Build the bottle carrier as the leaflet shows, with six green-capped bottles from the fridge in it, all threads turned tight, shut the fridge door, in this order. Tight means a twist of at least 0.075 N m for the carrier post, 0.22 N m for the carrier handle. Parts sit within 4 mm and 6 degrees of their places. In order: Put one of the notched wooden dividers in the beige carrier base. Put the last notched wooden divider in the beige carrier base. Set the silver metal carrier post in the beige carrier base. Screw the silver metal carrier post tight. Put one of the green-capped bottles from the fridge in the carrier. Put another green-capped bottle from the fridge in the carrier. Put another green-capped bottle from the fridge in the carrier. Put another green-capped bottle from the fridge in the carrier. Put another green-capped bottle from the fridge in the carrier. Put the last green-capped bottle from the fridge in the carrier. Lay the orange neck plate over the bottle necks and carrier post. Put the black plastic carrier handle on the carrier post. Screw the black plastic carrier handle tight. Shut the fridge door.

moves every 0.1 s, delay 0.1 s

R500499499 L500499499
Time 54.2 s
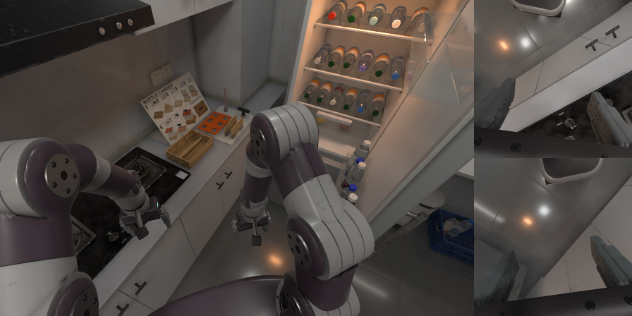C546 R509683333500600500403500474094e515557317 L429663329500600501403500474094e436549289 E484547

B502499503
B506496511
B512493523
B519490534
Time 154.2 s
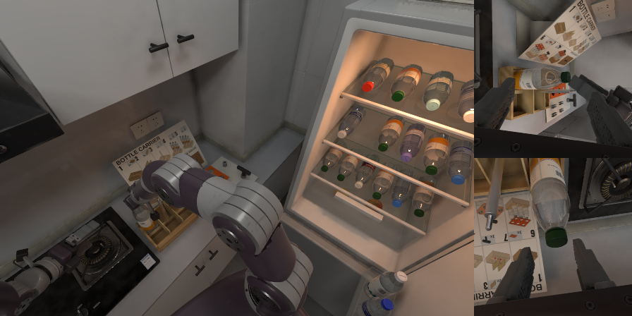C546 R401680368450579536441499419052e469587319 L376673332519542589550418528094e387585265 E464546

R553488510503512502500
R557493511503513502500
R558494511503513502500
R558493511503513502500
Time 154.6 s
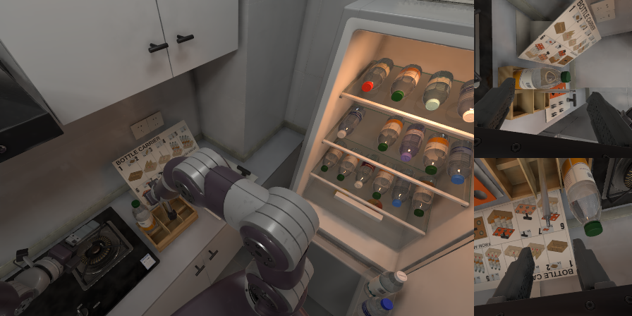C546 R422674372454575547428500430052e482579314 L376673332519542589550418528094e386585265 E464546

R558492511503513502500
R559492510503513502500e524487496 Le501500500
R559492509503513502500
R558491509503513501500
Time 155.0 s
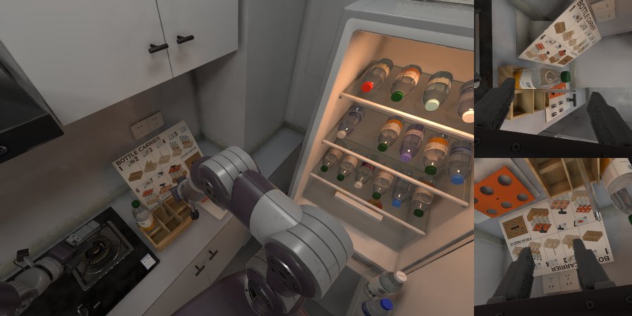C546 R446671376461571558417500445052e494575311 L376674332519542589550418528094e386586265 E464546

R558491508503513501500
R558490508503514501500
R559490507503514501500
R559489507504514501500
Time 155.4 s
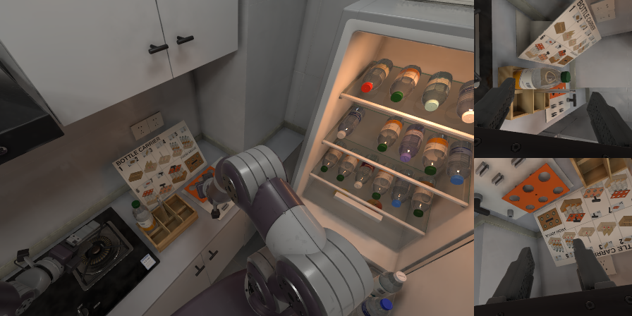C546 R470667380471568568408500461052e504570307 L376674332519542589550418528094e386586265 E464546

R558489507504514501500
R558488507505514501500
R559488506505514500500
R560488505505515500500
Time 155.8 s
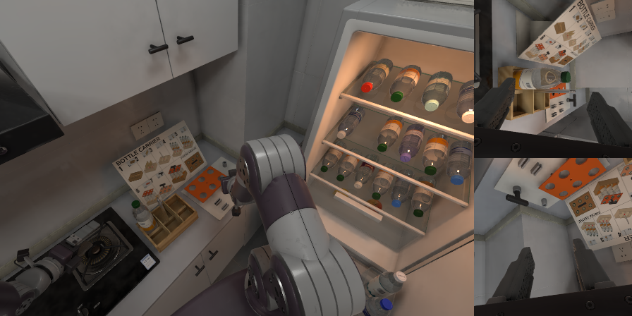C546 R495662382484563576402499480052e511564308 L376674332519542589550418528094e386586265 E464546

R559488504506515500500
R559487504506514500500
R559487504506514499500
R559487504507514499500
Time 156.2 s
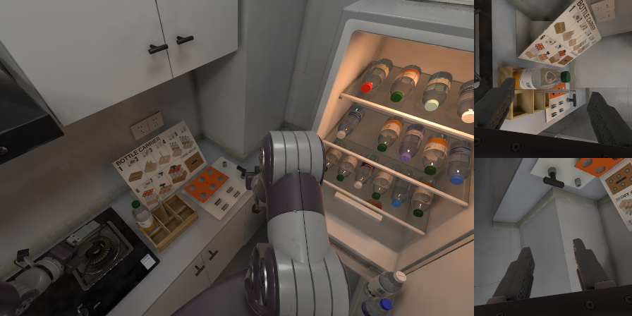C546 R519657384499557582400499499052e518561308 L376674332519542589550418528094e386586265 E464546

R559487504507514499500
R559487503507514498500
R559487502507514498500
R560486503508513498500
